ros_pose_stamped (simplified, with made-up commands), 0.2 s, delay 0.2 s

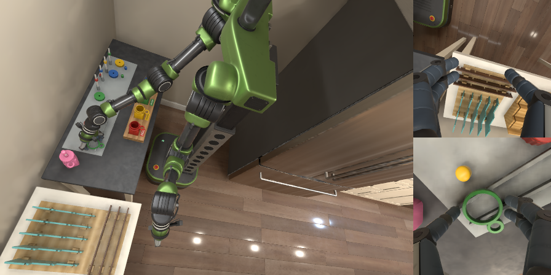R 536 261 868, -1 -1 -100, -44 -90 1, 67, tips 0 -43 145, 12 42 147, -12 42 146. L 117 632 1091, 0 0 -100, -22 97 0, 70, tips 0 44 146, 12 -43 147, -12 -43 147. Base. Camera 213 655 2012, -24 -46 -85, -94 -13 33
right_pose: {position: {x: 0.5356, y: 0.2614, z: 0.8677}, orientation: {x: 0.974, y: -0.227, z: -0.002, w: 0.007}}
right_gripper: {position: 0.0672}
right_thumb: {thumb_x: 0.0000, thumb_y: -0.0426, thumb_z: 0.1450}
right_index: {index_x: 0.0115, index_y: 0.0417, index_z: 0.1465}
right_middle: {middle_x: -0.0115, middle_y: 0.0418, middle_z: 0.1465}
left_pose: {position: {x: 0.1168, y: 0.6319, z: 1.0913}, orientation: {x: 0.112, y: -0.994, z: -0.002, w: 0.001}}
left_gripper: {position: 0.0697}
left_thumb: {thumb_x: 0.0000, thumb_y: 0.0439, thumb_z: 0.1457}
left_index: {index_x: 0.0115, index_y: -0.0429, index_z: 0.1466}
left_middle: {middle_x: -0.0115, middle_y: -0.0429, middle_z: 0.1466}
base: {forward: 0.0000, left: 0.0000, turn_left: 0.000}

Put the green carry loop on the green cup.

right_pose: {position: {x: 0.5352, y: 0.2612, z: 0.8665}, orientation: {x: 0.974, y: -0.227, z: -0.001, w: 0.007}}
right_gripper: {position: 0.0568}
right_thumb: {thumb_x: 0.0000, thumb_y: -0.0377, thumb_z: 0.1450}
right_index: {index_x: 0.0115, index_y: 0.0366, index_z: 0.1465}
right_middle: {middle_x: -0.0115, middle_y: 0.0368, middle_z: 0.1465}
left_pose: {position: {x: 0.1168, y: 0.6319, z: 1.0911}, orientation: {x: 0.112, y: -0.994, z: -0.002, w: 0.000}}
left_gripper: {position: 0.0701}
left_thumb: {thumb_x: 0.0000, thumb_y: 0.0441, thumb_z: 0.1459}
left_index: {index_x: 0.0115, index_y: -0.0433, index_z: 0.1466}
left_middle: {middle_x: -0.0115, middle_y: -0.0433, middle_z: 0.1466}
base: {forward: -0.0001, left: 0.0001, turn_left: 0.000}
